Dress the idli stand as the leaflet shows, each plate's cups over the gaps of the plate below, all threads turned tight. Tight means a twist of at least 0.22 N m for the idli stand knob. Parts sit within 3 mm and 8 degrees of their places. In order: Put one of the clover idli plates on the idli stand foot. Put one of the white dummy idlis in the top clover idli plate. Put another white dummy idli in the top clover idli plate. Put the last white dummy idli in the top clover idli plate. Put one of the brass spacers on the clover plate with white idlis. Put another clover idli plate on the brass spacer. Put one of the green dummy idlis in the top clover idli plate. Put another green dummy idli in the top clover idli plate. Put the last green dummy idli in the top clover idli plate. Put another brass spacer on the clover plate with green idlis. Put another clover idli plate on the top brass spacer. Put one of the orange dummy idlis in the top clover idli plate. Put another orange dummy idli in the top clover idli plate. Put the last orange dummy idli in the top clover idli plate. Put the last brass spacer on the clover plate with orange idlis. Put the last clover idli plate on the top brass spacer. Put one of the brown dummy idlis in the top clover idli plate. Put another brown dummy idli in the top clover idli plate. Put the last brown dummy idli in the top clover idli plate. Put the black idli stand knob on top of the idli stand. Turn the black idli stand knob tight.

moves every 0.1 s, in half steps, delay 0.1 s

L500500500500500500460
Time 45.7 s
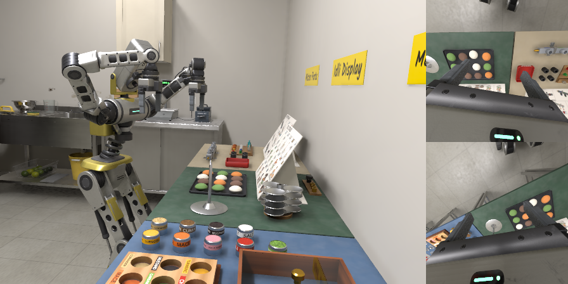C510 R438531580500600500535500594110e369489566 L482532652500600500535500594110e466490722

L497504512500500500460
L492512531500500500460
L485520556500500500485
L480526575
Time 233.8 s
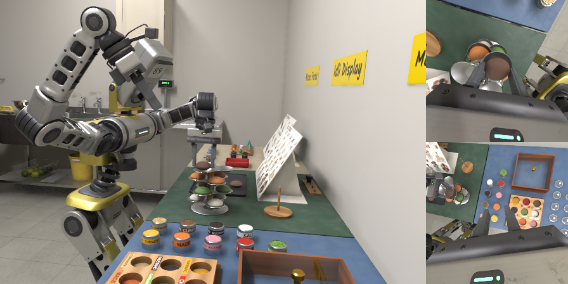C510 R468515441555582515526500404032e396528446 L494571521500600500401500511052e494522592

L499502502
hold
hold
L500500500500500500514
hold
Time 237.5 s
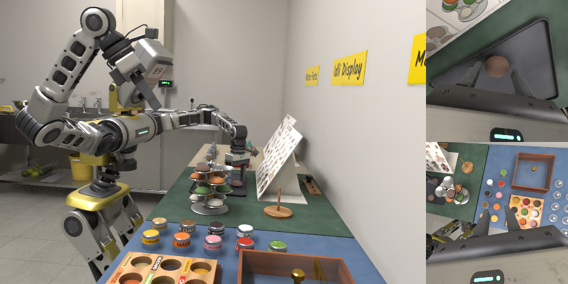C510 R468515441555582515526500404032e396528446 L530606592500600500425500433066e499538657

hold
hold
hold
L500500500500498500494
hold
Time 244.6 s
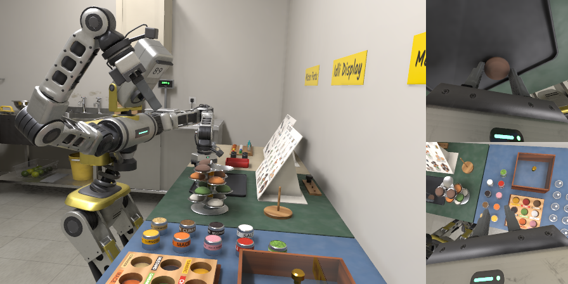C510 R468515441555582515526500404032e396528446 L494607597500600500421500438054e492538668

hold
L500496500
L500476500
L502454494500500500494
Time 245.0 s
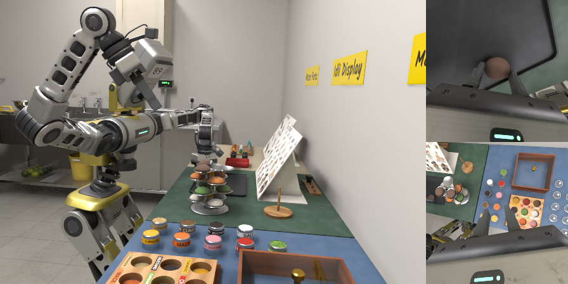C510 R468515441555582515526500404032e396528446 L494607597500600500421500438052e492538668

L508436477500498500500
L515428457502494501500e517456459
L519432435502492501500e525450434
L523440421500492500500
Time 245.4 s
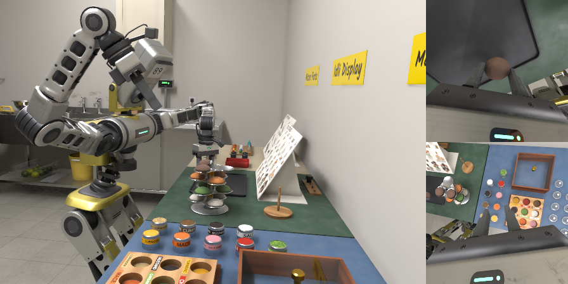C510 R468515441555582515526500404032e396528446 L496594592500600500423500436052e494532664

L526444416498490499500
L526444416498490499500
L526444416500490500500
L526444416500490500500
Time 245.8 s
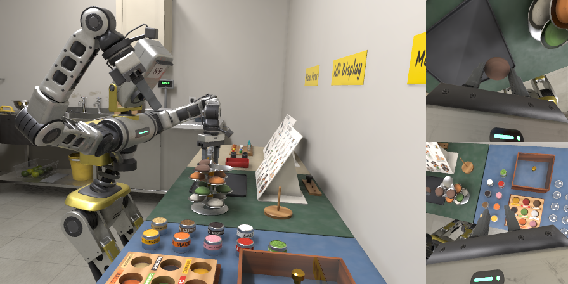C510 R468515441555582515526500404032e396528446 L501581574500600500428500431052e499524646

L526444416500490500500
L526446418498490499500
L525452413499490498500
L524462409501490498500
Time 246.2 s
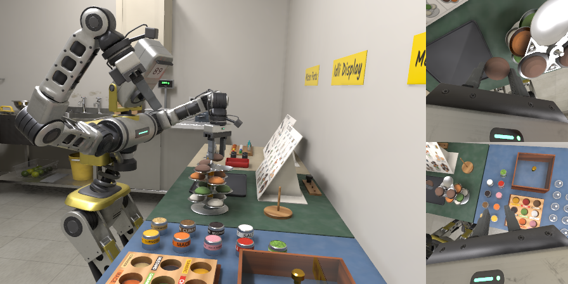C510 R468515441555582515526500404032e396528446 L507569556499600500433500426052e500518628

L521478402500490500500
L519496404498490499500
L513520425499492498500
L511538451
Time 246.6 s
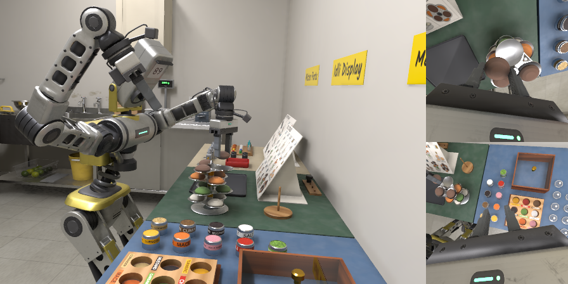C510 R468515441555582515526500403032e396528446 L511564535499600500439500421052e497517605

L506538477498498499500
L502530494
L502516501
hold
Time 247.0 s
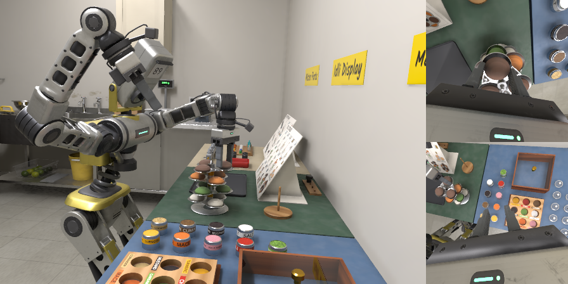C510 R468515441555582515526500404032e396528446 L513572528500600500440500420052e497522599

L500500500
hold
hold
L498500501
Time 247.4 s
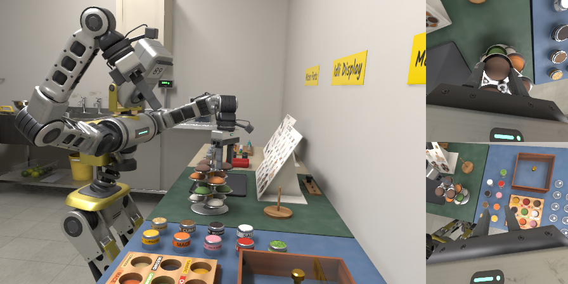C510 R468515441555582515526500404032e396528446 L513572528500600500440500420052e497522599

L497500503
L497500503
hold
hold
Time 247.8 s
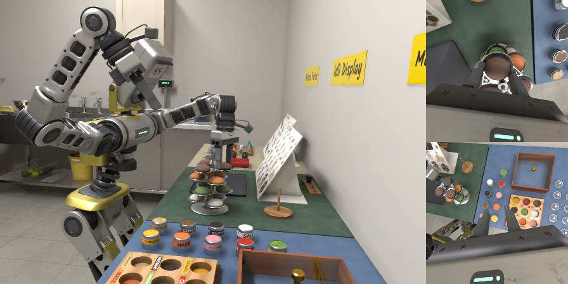C510 R468515441555582515526500404032e396528446 L512572529500600499440500420052e497522599

hold
L500500500502500501512
hold
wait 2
L500486500
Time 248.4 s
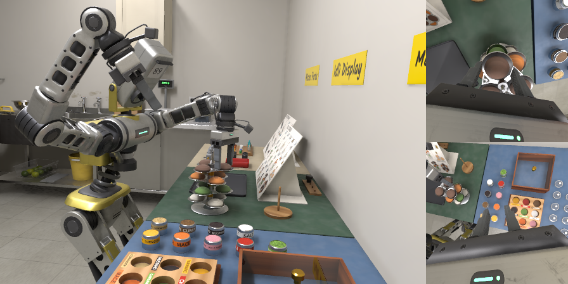C510 R468515441555582515526500404032e396528446 L512572529500600500440500420064e497522599

L501464502498500499500
L507446520497500495500
L518440548492500490500e501458560
L527440571489500485500
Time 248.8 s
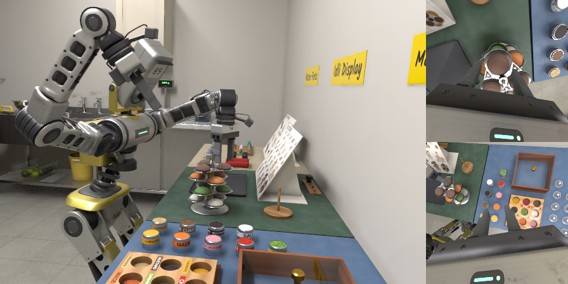C510 R468515441555582515526500404032e396528446 L513563532502600499440500420064e496516605

L530444584488498482500
L531446587488498482500
L533448587488500482500
L533448587488500482500
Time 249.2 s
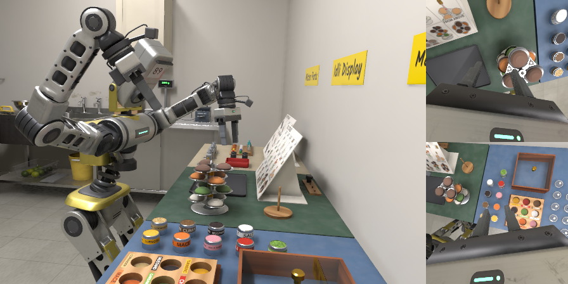C510 R468515441555582515526500404032e396528446 L519552548514599490441500419064e496511623

L531446587486500482500
L531446587486500482500
L533448587488500482500
L533448587488500482500
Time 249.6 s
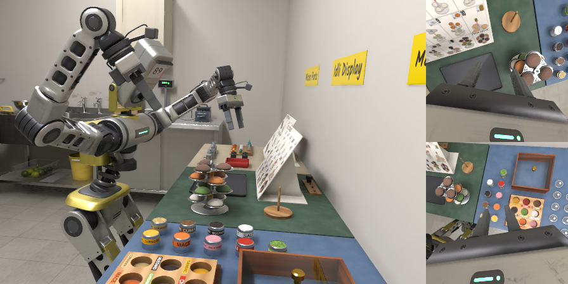C510 R468515441555582515526500404032e396528446 L527539569529593479441500419064e492511649

L531446587488500482500
L531446589488498482500e467512570
L531446589488498482500e465514563
L533446587488500482500e469518556
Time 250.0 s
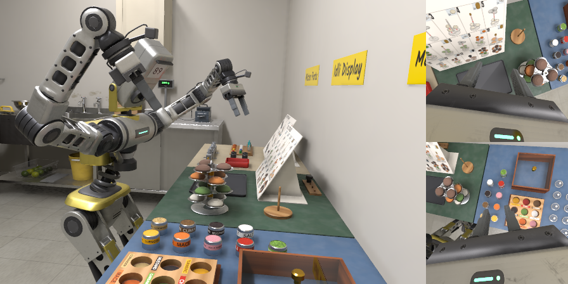C510 R468515441555582515526500404032e396528446 L534527589541586470442500419064e485514665

L533446587488500482500
L531446587488500482500
L531444589488500482500
L531444589486498482500
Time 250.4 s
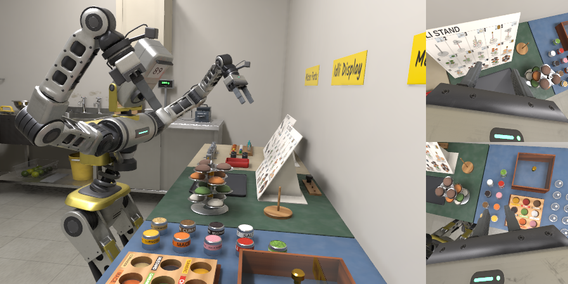C510 R468515441555582515526500404032e396528446 L541515608552577463441500419064e479519675

L531446587486498482500
L531446587488500482500
L533444587488500482500
L531444589486498482500
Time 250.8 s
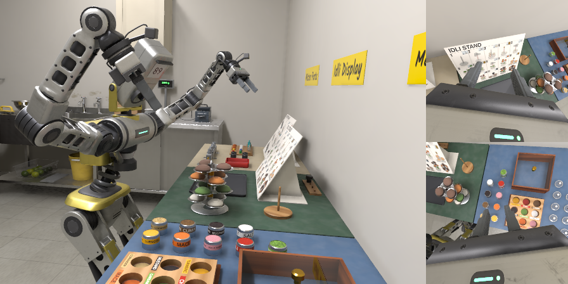C510 R468515441555582515526500404032e396528446 L547505625561566456442500419064e476522679

L531444589487498480500e487500509
L531444589489498480500e491490502
L531444589488500482500e498484493
L530446584488500482500
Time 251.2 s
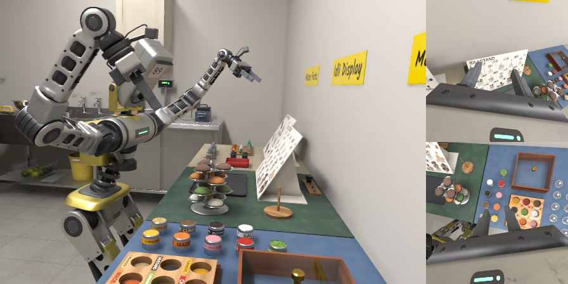C510 R468515441555582515526500404032e396528446 L553492645570553451442500418064e473522681

L528448582488498482500
L523454570489498485500
L517466552493498488500
L513480530496498493500
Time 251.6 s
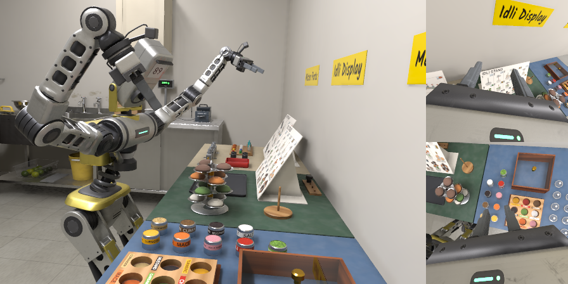C510 R468515441555582515526500404032e396528446 L560480664576538447442500418064e475514675

hold
hold
L499500502500500500500
hold
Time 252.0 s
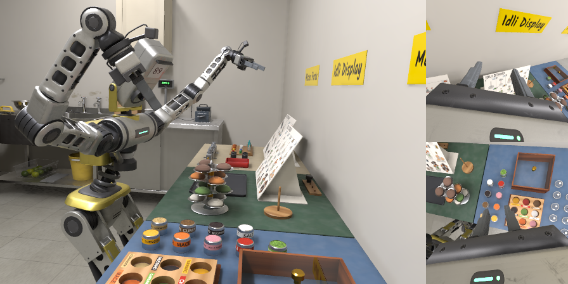C510 R468515441555582515526500404032e396528446 L561478666577536447443500418064e476513674

hold
hold
R500504500 L501502498
R500512500e498512499 L500512500e498512499
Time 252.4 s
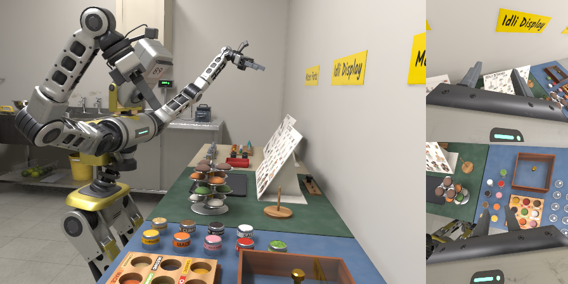C510 R468515441555582515526500404032e396528446 L561478666577536446443500418064e476512673

R500526500e499526502 L500526500e499524498
R500538500e500538500 L500538500e501538498
R500548500e498546499 L500548500e500550506
R500554500e497550497 L500556500e498558514
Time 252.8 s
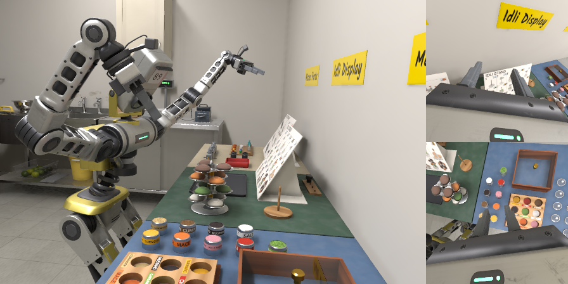C510 R468524441555582515526500404032e396536446 L561487666577536446443500418064e476521674

R500546500e498546499 L500548500e498550508
R500540500e500540500 L500540500e500540500
R500540500e500540500 L500538500e501538498
R500540500e500540500 L500540500e500540500
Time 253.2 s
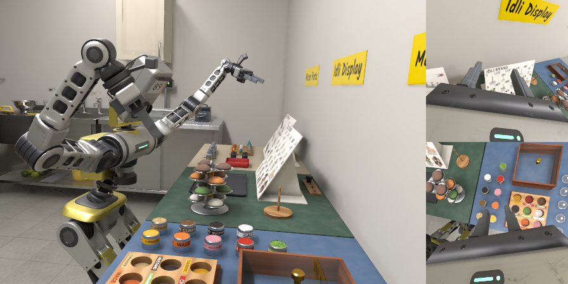C510 R468533441555582515526500404032e395544446 L561495666577535446443500418064e475529675

R500540500e500540500 L500540500e500540500
R500538500e500540500 L500540500e500538500
R500538500e502538501 L500538500e501536498
R500540500e500538500 L500538500e500538500
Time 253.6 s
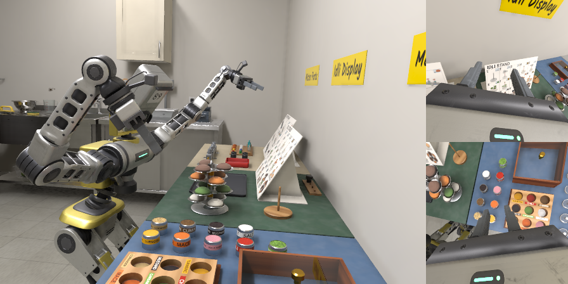C510 R468541441555582515526500404032e395553446 L561504666577536446443500418064e475538675

R500536500e500538500 L500536500e501536498
R500536500e500536500 L500536500e501536498
R500532500e501532502 L500532500e502530492
R500520500e503524503 L498520499e502518486
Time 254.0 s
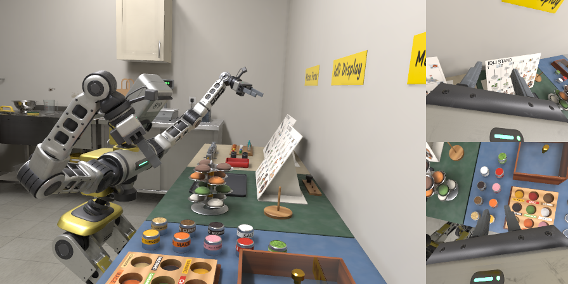C510 R468550441555582515526500404032e395561446 L561512666577536446443500418064e475546675

L499506498
hold
hold
hold
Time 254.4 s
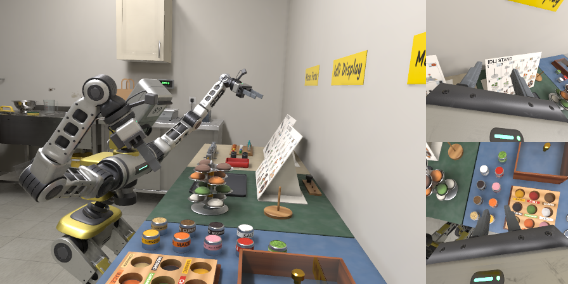C510 R468551441555582515526500404032e396564447 L561514666577536446443500418064e476548673

hold
B500500501
B497500507
B493500516
B488500526
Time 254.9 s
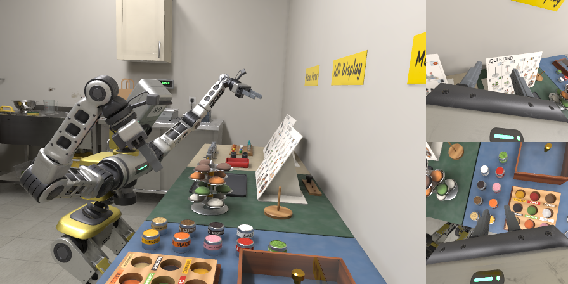C510 R469551443555582517528500404032e398564447 L557514670578536448444500417064e472548675

L497500503 B484499535
R499500502 B480499544
L497500503 B476499553
R501500502 B473499560
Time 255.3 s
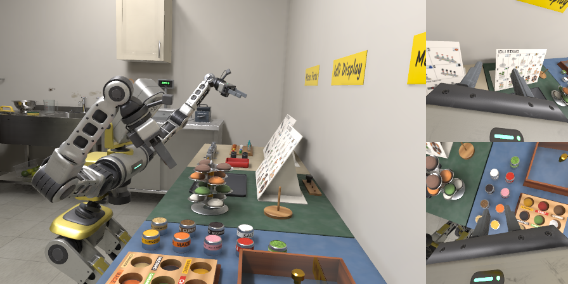C510 R478551454552582524541500409032e406564448 L535514691584536459456500410064e450548685

B470498566
B468498571
B467498575
L499500502 B466497577
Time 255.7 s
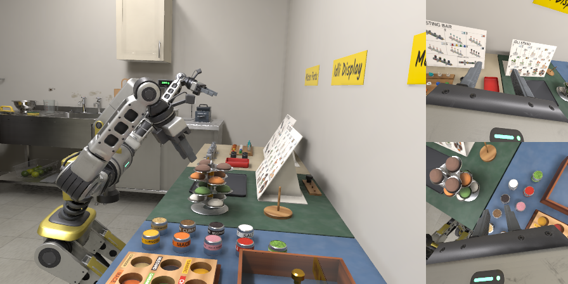C510 R487551472547582533557500418032e416564452 L499514715590536475473500404064e422548692

B464497579
L499498498 B464497580
B465498579
R502500501 B466498576
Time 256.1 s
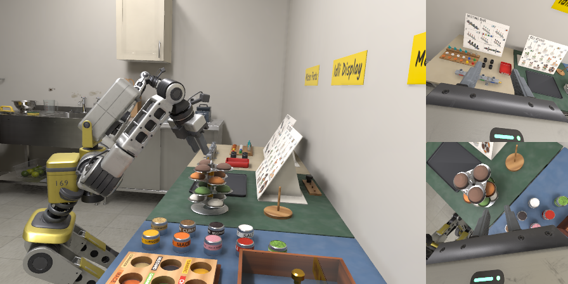C510 R494551496538582543575500434032e430564460 L447514735593535497497500400064e378548695

B468498572
B470498568
R501502498 B472498562
B475498555
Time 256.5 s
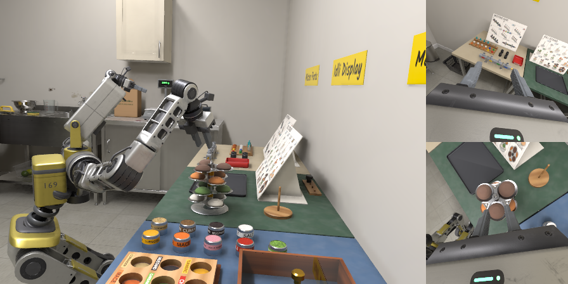C510 R495551520528582550588500452032e440564470 L397514743592535518519500402064e338548688

L502500499 B479499547
R501500498 B483500539
L504502501 B487500529
B491500520
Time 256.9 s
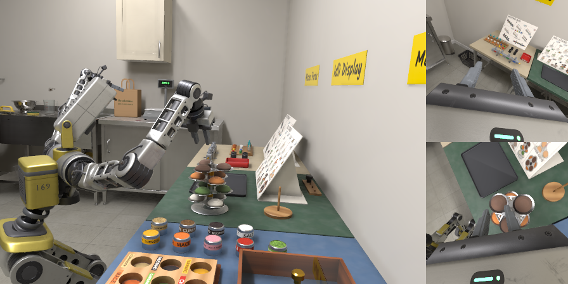C510 R493551534520582553593500464032e446564478 L366514741589535530532500405064e312548678

B496500510
R501500498 L504500501 B502500500
B511500490
B521500481
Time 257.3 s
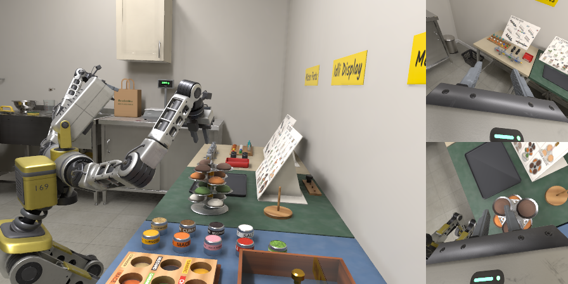C510 R493551536520582554594500466032e447564480 L362514741588535532534500406064e307548675

B531499472
R502502501 L504502501 B541498464
B549498457
L506502502 B555498451
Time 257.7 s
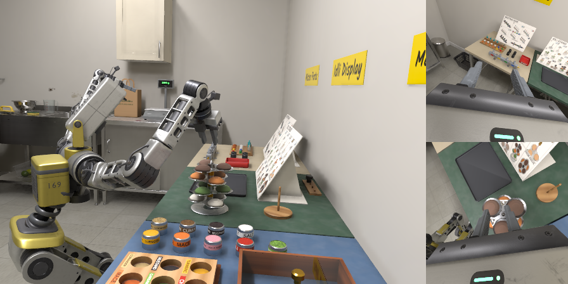C510 R502551531525582552590500457032e451564480 L391514748591535523525500403064e326548686

R500500500 B560497446
R501500498500502500500 B564496442
B567496440
B567497440
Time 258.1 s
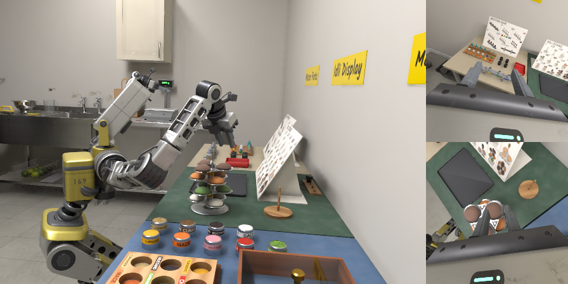C510 R516551521533582547581500442032e457564480 L445514754593536508508500400064e368548703

B565497442
B562496444
B558497448
B552498454
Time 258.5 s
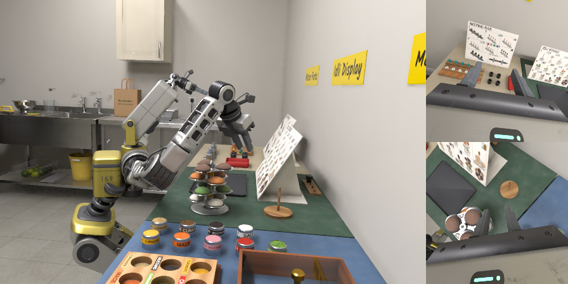C510 R530551509541582540570500429032e464564478 L500514750593536491491500400064e417548714

B544498461
B535498468
R500500500 L496498499 B525499476
R499500502 L496498501 B515500486
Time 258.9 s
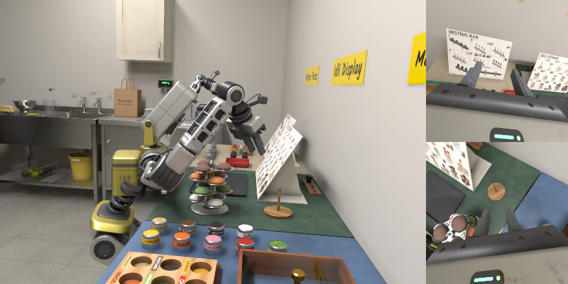C510 R538551498545582535561500421032e470564476 L538514742591536480479500402064e456548716

L493498504 B506500494
R498500501500498500500 B500500494
B499500485
B500501474
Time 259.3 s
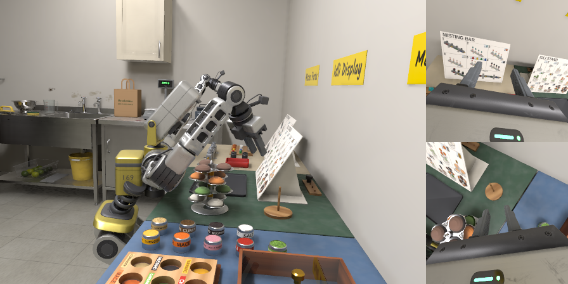C510 R537551497546582534560500420032e469564475 L541514740591535478477500403064e459548716

R501500498 L505502497 B501501464
B501500455
R499500498500502500500 B500500446
L501498496 B500500439
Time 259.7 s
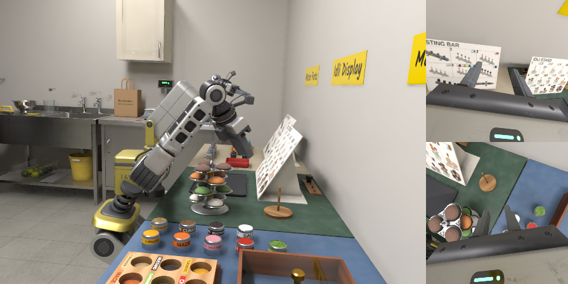C510 R522551483550582527547500412032e451564471 L560514723587536466463500407064e476548710

B500500433
R500500500 B500500428
B500500424
L500500500 B500500422
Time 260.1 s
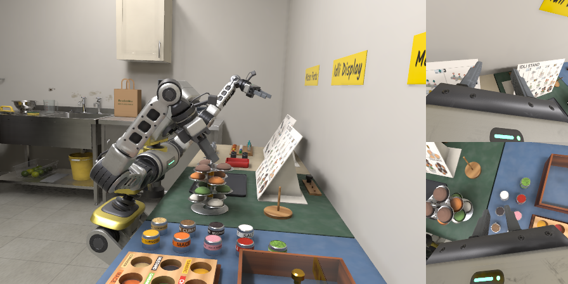C510 R498551468555582517530500405032e430564470 L582514696579536450446500416064e493548702

B500500421
B500500422
B500500424
B500500427
